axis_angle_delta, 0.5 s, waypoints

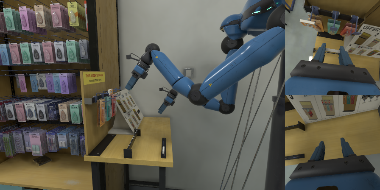R 495 -332 128, 57 -1 -82, 0 -100 1, 52. L 651 -37 332, 57 0 -82, 0 -100 0, 44. Base. Camera 456 785 410, 15 -98 -14, -99 -15 -2

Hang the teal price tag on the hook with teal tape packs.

right position: 0.0 0.0 0.0
left position: 5.9 0.6 1.4; rotation: 0.23 -0.97 -0.02 0.5; gripper: 3.4
base: 0.0 0.0 0.0
